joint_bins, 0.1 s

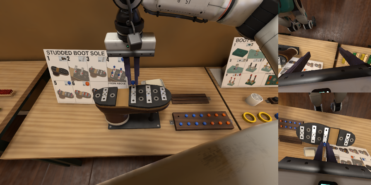R joints 99 29 -85 101 -81 97 -90, 432 -94 996, 0 0 -100, 29 96 0, 13. L joints -10 119 25 109 121 -93 29, 365 381 1088, 0 0 -100, 0 100 0, 128. Torso joints 344. Base. Head -18 52. Camera 141 -23 1306, 59 -19 -79, -31 -95 0

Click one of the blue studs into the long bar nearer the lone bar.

127 128 127 129 127 127 128 0 128 128 128 128 128 128 128 255 128 128 128 128 128 128
